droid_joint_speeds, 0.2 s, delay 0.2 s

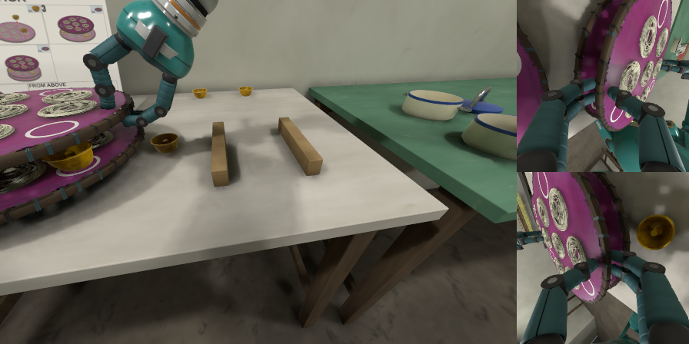R joints 96 23 -71 76 -75 50 -40, 469 208 878, -15 69 -71, 15 -69 -71, 15, tips 0 -15 145, 12 17 146, -12 16 147. L joints 55 104 -71 71 -16 76 -118, 404 515 879, 15 -69 -70, 15 -69 71, 14, tips 0 15 144, 12 -16 147, -12 -16 146. Torso joints 427. Base. Head 0 38. Camera 189 0 973, 79 0 -62, 0 -100 0

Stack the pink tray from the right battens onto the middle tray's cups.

[-0.08, -0.04, 0.02, -0.07, 0.03, 0.00, -0.15, 1.00, 0.000, -0.012, 0.006, 0.000, 0.013, 0.005, 0.000, 0.014, 0.004, -0.05, -0.08, -0.01, -0.08, 0.04, 0.00, -0.07, 1.00, 0.000, 0.013, 0.009, 0.000, -0.014, 0.005, 0.000, -0.014, 0.005, 0.000, 0.000, 0.000, 0.00, 0.00, 0.00]
